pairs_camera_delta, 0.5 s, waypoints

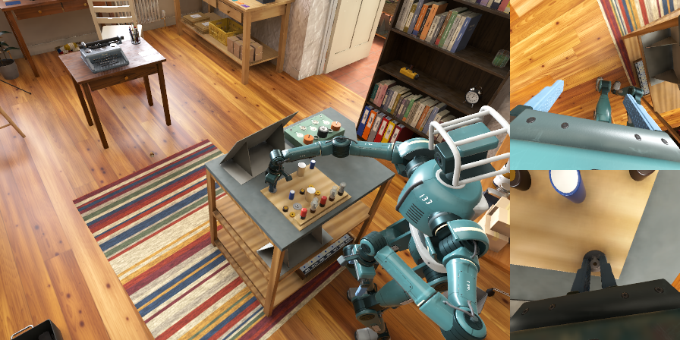R 90 91 1704, -6 71 70, -49 59 -64, 18. L 353 374 1176, -5 71 70, 1 -70 71, 110. Base. Camera 1282, 5 -71 -70

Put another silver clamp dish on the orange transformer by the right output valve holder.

R: position x=+2 y=-24 z=-23 rotation rx=-0.1 ry=+0.3 rz=-0.5 grip=-6 | L: position x=+0 y=+0 z=+0 rotation rx=+0.3 ry=-0.1 rz=-0.3 | base forward=+0 left=-1 turn_left=+0.0
